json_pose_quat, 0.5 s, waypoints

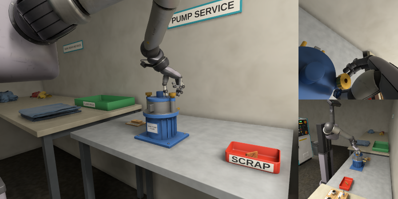R 489 -206 200, -1 0 -100, 88 -48 -1, 37, tips 12 14 105, 20 63 105, 6 64 105, -8 34 55. Base. Camera -114 -596 292, 75 64 -15, 64 -76 -5
{"arm": {"position": [0.489, -0.206, 0.200], "rotation": [0.005, -0.859, -0.511, 0.004], "gripper": 0.037, "thumb": [0.012, 0.014, 0.105], "index": [0.020, 0.063, 0.105], "middle": [0.006, 0.064, 0.105], "ring": [-0.008, 0.034, 0.055]}, "base": [0.000, 0.000, 0.000]}

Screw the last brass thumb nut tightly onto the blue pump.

{"arm": {"position": [0.489, -0.205, 0.200], "rotation": [-0.001, -0.675, -0.738, 0.002], "thumb": [0.012, 0.015, 0.105], "middle": [0.006, 0.063, 0.105], "ring": [-0.008, 0.034, 0.054]}}
